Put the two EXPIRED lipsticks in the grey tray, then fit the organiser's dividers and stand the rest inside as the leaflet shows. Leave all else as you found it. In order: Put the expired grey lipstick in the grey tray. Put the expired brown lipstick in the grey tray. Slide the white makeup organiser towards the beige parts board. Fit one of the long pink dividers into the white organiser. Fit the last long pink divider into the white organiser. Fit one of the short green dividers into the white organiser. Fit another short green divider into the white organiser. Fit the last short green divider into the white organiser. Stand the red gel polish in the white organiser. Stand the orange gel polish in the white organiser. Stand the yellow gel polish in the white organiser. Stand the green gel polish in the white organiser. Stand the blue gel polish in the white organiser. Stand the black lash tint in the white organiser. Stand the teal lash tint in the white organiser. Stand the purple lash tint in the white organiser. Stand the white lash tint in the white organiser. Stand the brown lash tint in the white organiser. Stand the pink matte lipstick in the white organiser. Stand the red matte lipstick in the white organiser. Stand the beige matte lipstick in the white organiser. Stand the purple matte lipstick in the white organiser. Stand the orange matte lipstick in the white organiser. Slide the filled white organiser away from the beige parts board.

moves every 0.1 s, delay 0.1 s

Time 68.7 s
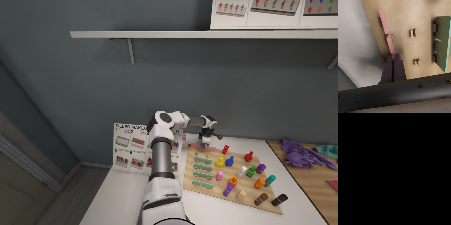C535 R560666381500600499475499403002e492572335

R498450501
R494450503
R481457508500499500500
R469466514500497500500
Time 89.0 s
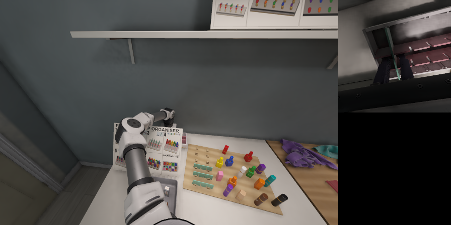C535 R498666403499600500599501487020e463575327

R503465499
R509456498
R520457494
R535467490
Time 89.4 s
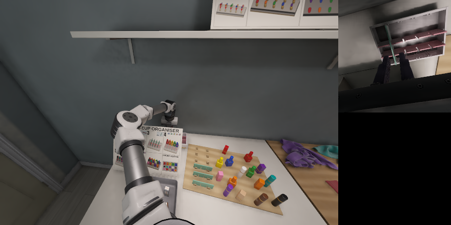C535 R501650402499600500599501487020e462566326

R542479488499497500500
R540490489499491500500
R535496490500485500500
R533499491500482500500
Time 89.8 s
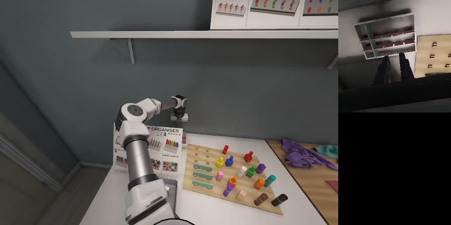C535 R518642398499600499600501497020e468559327

R531500491500482500500
R531501489500482500500
R530501486500482500500e515491502
R527500483500482499500e512488500
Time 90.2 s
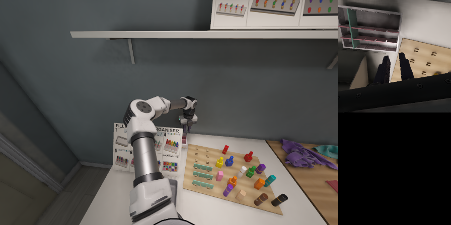C535 R531642393499600500597501524020e475557328

R524499479500481499500e505492499
R521500475499481500500e499499499
R517500473499482500500e497497498
R514500471500482500500e494497497
